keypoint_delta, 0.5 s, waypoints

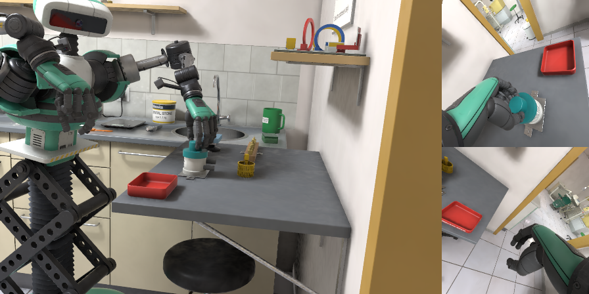R -300 158 860, 0 100 0, 96 0 -28, 28, tips 15 26 124, 24 68 125, 6 68 125, -10 40 66, -21 39 60. L -62 251 1208, 0 100 0, -53 0 85, 32, tips 16 -24 124, 22 -71 126, 4 -71 125, -12 -65 122, -27 -67 110. Base. Camera 348, 1 21 98, 100 -6 0

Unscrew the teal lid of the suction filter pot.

R500500500496500501505500499t500500500i500499500m500500500r500500500l500500499 L504499499490500452508501546t501473491i498516496m501510497r500500500l500499500 B500500500
